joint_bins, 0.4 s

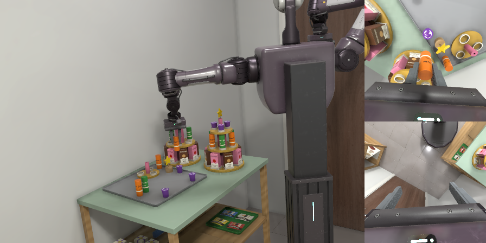R joints -5 144 36 116 -78 58 144, 375 -237 522, 0 0 -100, 0 100 0, 110. L joints 95 99 -111 101 -62 -7 101, 377 533 171, 20 4 -98, -17 99 0, 29. Torso joints 838. Base. Camera -1534 467 730, 97 1 -23, -1 -99 -10

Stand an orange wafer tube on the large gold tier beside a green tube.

128 128 128 128 128 128 128 255 130 80 143 109 112 135 154 56 128 128 128 128
